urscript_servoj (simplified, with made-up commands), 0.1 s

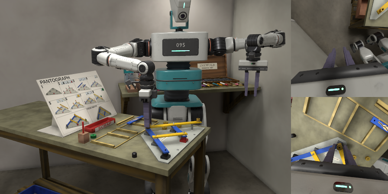R joints 83 41 -94 97 -96 81 158, 477 -188 61, 1 1 -100, -98 19 0, 34. L joints 117 76 -114 125 -83 89 29, 351 328 168, 0 0 -100, -32 -95 0, 31. Torso joints 320. Base. Camera 1601 -176 435, -98 -2 -22, -1 100 -2
right: servoj([1.4540, 0.7096, -1.6475, 1.6913, -1.6778, 1.4195, 2.7545])
right: rq_move(188)
left: servoj([2.0498, 1.3301, -1.9821, 2.1892, -1.4474, 1.5509, 0.5103])
left: rq_move(193)
set_torso([0.320])
set_base([0.000, 0.000, 0.0000])

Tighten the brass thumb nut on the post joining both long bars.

right: servoj([1.4540, 0.7106, -1.6475, 1.6914, -1.6779, 1.4196, 2.7538])
set_base([0.000, 0.000, 0.0001])
